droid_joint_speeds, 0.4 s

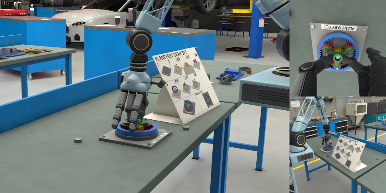R joints -28 34 10 120 -11 26 -54, 511 333 928, 1 1 -100, -18 98 1, 24, tips 0 -25 175, 30 94 177, 0 22 178, -30 106 171. Torso joints 566. Camera -345 1546 1351, 55 -81 -22, -82 -57 3

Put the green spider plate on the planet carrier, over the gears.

[0.00, 0.00, 0.00, 0.00, 0.00, 0.00, 0.00, 0.85, 0.000, -0.029, 0.008, 0.000, 0.000, 0.000, 0.000, 0.043, 0.016, 0.000, -0.005, 0.004, 0.000]
